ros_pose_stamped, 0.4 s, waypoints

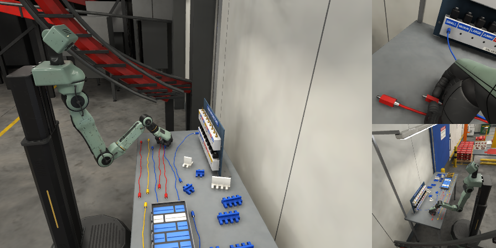R 563 212 -1, -2 30 -95, 98 -19 -8, 2, tips 22 40 129, 24 70 131, 8 53 89, -13 48 80. Base. Camera 387 -1327 885, 19 88 -43, 98 -21 1
pose: {position: {x: 0.5628, y: 0.2123, z: -0.0014}, orientation: {x: -0.767, y: -0.623, z: -0.087, w: 0.126}}
gripper: {position: 0.0019}
thumb: {thumb_x: 0.0222, thumb_y: 0.0401, thumb_z: 0.1289}
index: {index_x: 0.0244, index_y: 0.0696, index_z: 0.1309}
middle: {middle_x: 0.0080, middle_y: 0.0526, middle_z: 0.0890}
ring: {ring_x: -0.0132, ring_y: 0.0484, ring_z: 0.0799}
base: {forward: 0.0000, left: 0.0000, turn_left: 0.000}

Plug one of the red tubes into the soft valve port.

pose: {position: {x: 0.5626, y: 0.2124, z: 0.0066}, orientation: {x: -0.767, y: -0.623, z: -0.087, w: 0.127}}
gripper: {position: 0.0003}
thumb: {thumb_x: 0.0232, thumb_y: 0.0446, thumb_z: 0.1269}
index: {index_x: 0.0253, index_y: 0.0651, index_z: 0.1288}
middle: {middle_x: 0.0080, middle_y: 0.0526, middle_z: 0.0851}
ring: {ring_x: -0.0132, ring_y: 0.0484, ring_z: 0.0769}
base: {forward: 0.0001, left: 0.0000, turn_left: 0.000}
